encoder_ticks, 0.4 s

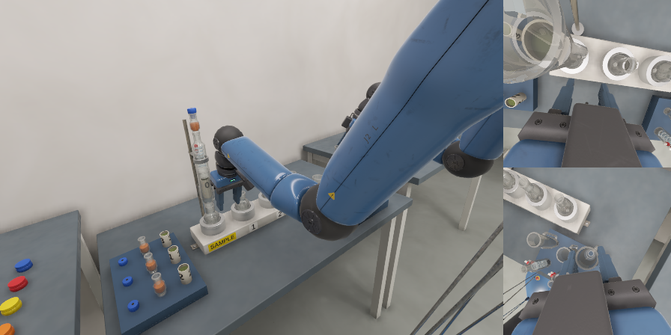R joints 16 11 111 22 -100 -40, 555 -262 215, 42 27 -87, 53 -84 -1, 40. L joints -1 23 86 1 -92 -4, 630 202 150, 29 -3 -96, -8 -100 0, 48. Torso joints 655. Camera 41 509 533, 76 -53 -39, -60 -80 -9
2226,2178,3308,2303,905,1598,40,2038,2305,3026,2063,1004,2008,48,655

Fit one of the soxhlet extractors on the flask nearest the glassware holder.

2127,2199,3330,2180,940,1841,30,2153,2284,3008,2083,1105,1956,48,655
